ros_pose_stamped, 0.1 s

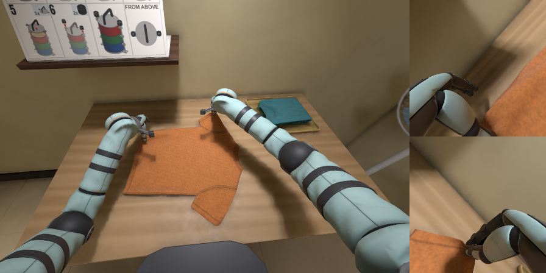R 712 -107 829, 17 0 -99, 99 0 17, 0, tips 14 33 105, 18 41 105, 4 40 106. L 628 203 816, 17 0 -98, -98 0 -17, 81, tips 12 10 103, 18 -87 105, 3 -89 105. Base. Head -5 42. Camera 159 -7 1332, 62 -7 -78, -9 -100 1
right_pose: {position: {x: 0.7116, y: -0.1066, z: 0.8293}, orientation: {x: 0.704, y: 0.705, z: 0.061, w: 0.059}}
right_gripper: {position: 0.0000}
right_thumb: {thumb_x: 0.0136, thumb_y: 0.0326, thumb_z: 0.1048}
right_index: {index_x: 0.0183, index_y: 0.0408, index_z: 0.1050}
right_middle: {middle_x: 0.0038, middle_y: 0.0396, middle_z: 0.1062}
left_pose: {position: {x: 0.6278, y: 0.2029, z: 0.8161}, orientation: {x: -0.704, y: 0.705, z: -0.061, w: 0.062}}
left_gripper: {position: 0.0806}
left_thumb: {thumb_x: 0.0123, thumb_y: 0.0105, thumb_z: 0.1032}
left_index: {index_x: 0.0180, index_y: -0.0873, index_z: 0.1049}
left_middle: {middle_x: 0.0032, middle_y: -0.0890, middle_z: 0.1052}
base: {forward: 0.0000, left: 0.0000, turn_left: 0.000}
head: {pan: -0.088, tilt: 0.733}

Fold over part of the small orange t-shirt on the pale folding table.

right_pose: {position: {x: 0.7115, y: -0.1066, z: 0.8295}, orientation: {x: 0.704, y: 0.705, z: 0.061, w: 0.059}}
right_thumb: {thumb_x: 0.0138, thumb_y: 0.0451, thumb_z: 0.1003}
right_index: {index_x: 0.0173, index_y: 0.0346, index_z: 0.1025}
right_middle: {middle_x: 0.0041, middle_y: 0.0342, middle_z: 0.1035}
left_pose: {position: {x: 0.6292, y: 0.2031, z: 0.8178}, orientation: {x: -0.704, y: 0.705, z: -0.061, w: 0.062}}
left_thumb: {thumb_x: 0.0123, thumb_y: 0.0108, thumb_z: 0.1034}
left_index: {index_x: 0.0181, index_y: -0.0894, index_z: 0.1039}
left_middle: {middle_x: 0.0030, middle_y: -0.0896, middle_z: 0.1050}
base: {forward: 0.0002, left: 0.0000, turn_left: 0.000}
